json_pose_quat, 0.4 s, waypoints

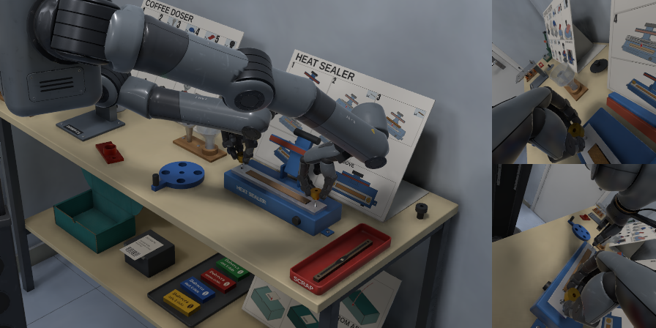R 593 -115 93, 1 -1 -100, -47 88 -1, 16, tips 17 30 123, 25 62 125, 6 63 124, -14 43 56. L 507 99 92, 1 0 -100, 18 -98 1, 16, tips 16 -30 123, 25 -64 125, 6 -62 123, -14 -43 56. Base. Camera -170 -1378 1001, 37 79 -50, 91 -41 2
{"right": {"position": [0.593, -0.115, 0.093], "rotation": [0.002, -0.241, 0.971, -0.006], "gripper": 0.016, "thumb": [0.017, 0.030, 0.123], "index": [0.025, 0.062, 0.125], "middle": [0.006, 0.063, 0.124], "ring": [-0.014, 0.043, 0.056]}, "left": {"position": [0.507, 0.099, 0.092], "rotation": [0.002, 0.996, 0.089, 0.006], "gripper": 0.016, "thumb": [0.016, -0.030, 0.123], "index": [0.025, -0.064, 0.125], "middle": [0.006, -0.062, 0.123], "ring": [-0.014, -0.043, 0.056]}, "base": [0.000, 0.000, 0.000]}

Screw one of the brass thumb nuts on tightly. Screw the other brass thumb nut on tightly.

{"right": {"position": [0.593, -0.116, 0.090], "gripper": 0.002, "thumb": [0.019, 0.047, 0.118], "index": [0.024, 0.053, 0.122], "middle": [0.006, 0.056, 0.121], "ring": [-0.013, 0.042, 0.057]}, "left": {"position": [0.507, 0.099, 0.090], "rotation": [0.002, 0.997, 0.081, 0.008], "gripper": 0.001, "thumb": [0.019, -0.049, 0.117], "index": [0.024, -0.052, 0.121], "middle": [0.006, -0.057, 0.122], "ring": [-0.013, -0.042, 0.057]}}
